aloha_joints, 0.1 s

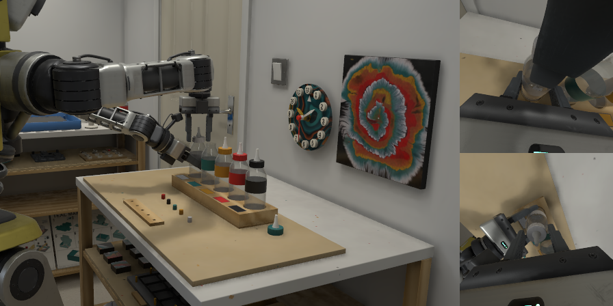R joints 94 18 -94 51 -85 90 168, 591 -159 164, 0 0 -100, 71 -71 0, 47. L joints 78 -2 -103 65 31 -36 68, 593 -160 81, 67 -48 -57, -58 -82 0, 49. Torso joints 436. Base. Camera -697 -956 448, 86 46 -21, 48 -88 3
[1.359, -0.041, -1.799, 1.136, 0.542, -0.624, 1.194, 0.45, 1.646, 0.320, -1.646, 0.888, -1.479, 1.578, 2.924, 0.42, 0.436, 0.000, 0.000, 0.000]

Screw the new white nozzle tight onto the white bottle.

[1.356, -0.046, -1.802, 1.125, 0.548, -0.620, 1.190, 0.38, 1.644, 0.320, -1.641, 0.888, -1.483, 1.581, 2.724, 0.42, 0.436, 0.000, 0.000, 0.000]
